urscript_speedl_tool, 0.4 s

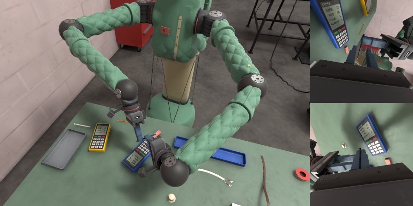R -61 645 418, 23 83 -52, -38 56 74, 4. L -25 636 397, -41 46 79, -18 -89 42, 28. Camera 761, 0 72 69, 100 0 0

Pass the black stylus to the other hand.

speedl(in_tool([0.000, 0.000, 0.000, 0.00, 0.00, 0.00]), a=5) # right
rq_move(254) # right
speedl(in_tool([-0.002, -0.006, 0.063, 0.00, -0.02, 0.01]), a=5) # left
rq_move(203) # left
